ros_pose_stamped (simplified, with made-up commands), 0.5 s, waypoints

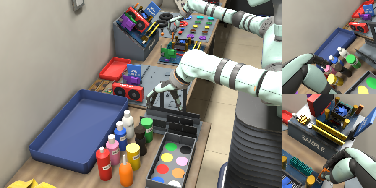R 632 -483 74, 0 35 -94, 100 0 0, 4, tips 12 31 104, 18 47 105, 3 47 106. L 424 406 234, -6 0 -100, -100 -1 6, 81, tips 13 10 103, 18 -89 104, 3 -90 105. Base. Camera 216 1151 841, 30 -76 -58, -94 -34 -4
right_pose: {position: {x: 0.6320, y: -0.4834, z: 0.0736}, orientation: {x: -0.695, y: -0.697, z: -0.123, w: 0.126}}
right_gripper: {position: 0.0036}
right_thumb: {thumb_x: 0.0123, thumb_y: 0.0311, thumb_z: 0.1045}
right_index: {index_x: 0.0180, index_y: 0.0475, index_z: 0.1045}
right_middle: {middle_x: 0.0031, middle_y: 0.0472, middle_z: 0.1057}
left_pose: {position: {x: 0.4244, y: 0.4061, z: 0.2340}, orientation: {x: 0.709, y: -0.705, z: -0.021, w: 0.021}}
left_gripper: {position: 0.0806}
left_thumb: {thumb_x: 0.0127, thumb_y: 0.0103, thumb_z: 0.1033}
left_index: {index_x: 0.0178, index_y: -0.0890, index_z: 0.1043}
left_middle: {middle_x: 0.0034, middle_y: -0.0895, middle_z: 0.1053}
base: {forward: 0.0000, left: 0.0000, turn_left: 0.000}

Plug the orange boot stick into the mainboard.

right_pose: {position: {x: 0.6342, y: -0.4819, z: 0.0685}, orientation: {x: -0.699, y: -0.697, z: -0.114, w: 0.109}}
right_gripper: {position: 0.0000}
right_thumb: {thumb_x: 0.0137, thumb_y: 0.0500, thumb_z: 0.0967}
right_index: {index_x: 0.0171, index_y: 0.0364, index_z: 0.1006}
right_middle: {middle_x: 0.0036, middle_y: 0.0396, middle_z: 0.1024}
left_pose: {position: {x: 0.4246, y: 0.4061, z: 0.2338}, orientation: {x: 0.709, y: -0.705, z: -0.021, w: 0.021}}
